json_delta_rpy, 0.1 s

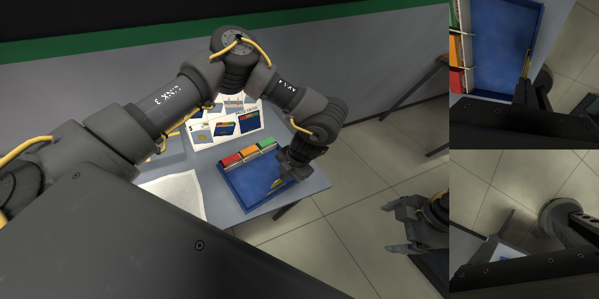R 400 -376 165, 0 0 -100, -100 0 0, 110. L 442 -59 152, 0 0 -100, -59 -81 0, 1. Base. Head 25 54. Camera 116 29 681, 53 25 -81, 42 -91 0

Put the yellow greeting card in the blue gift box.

{"left": {"position": {"x": -0.2, "y": -0.9, "z": -8.2}, "grip": 0.00}}
